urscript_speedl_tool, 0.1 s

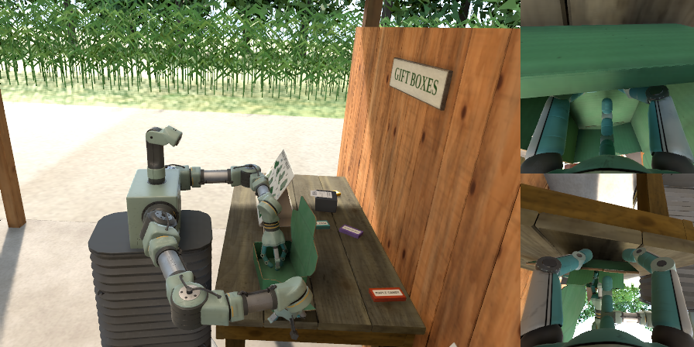R 118 854 992, -4 77 63, -94 -24 24, 51, tips 0 -33 146, 29 17 147, -29 16 147. L 107 883 1284, 16 97 -19, 78 -1 62, 28, tips 0 23 146, 17 -10 145, -20 -12 147. Base. Camera 904, 2 36 93, 100 -5 0

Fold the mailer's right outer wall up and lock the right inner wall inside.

speedl(in_tool([-0.106, 0.041, -0.028, 0.07, -0.03, -0.06]), a=5) # right
rq_move(166) # right
set_thumb([0.000, 0.000, 0.000]) # right
set_index([0.000, 0.000, 0.000]) # right
set_middle([0.000, 0.000, 0.000]) # right
speedl(in_tool([0.000, 0.000, 0.000, 0.00, 0.00, 0.00]), a=5) # left
rq_move(156) # left
set_thumb([0.000, 0.000, 0.000]) # left
set_index([0.012, -0.002, 0.001]) # left
set_middle([0.000, 0.000, 0.000]) # left
set_base([0.000, 0.000, 0.00])
